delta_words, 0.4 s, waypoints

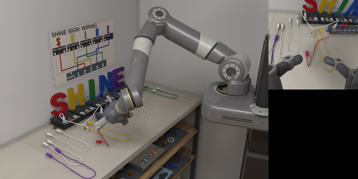R -128 668 1176, -42 70 57, 72 -12 68, 56, tips 0 -41 163, 30 125 157, 0 38 166, -30 124 157. Base. Camera 804, 0 40 92, 100 1 0

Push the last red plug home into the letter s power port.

R left 42 down 84 away 19 tipaway 9 ccw 13 tipright 1 close 26t500512494i500500501m500485494r500501500 B500500500
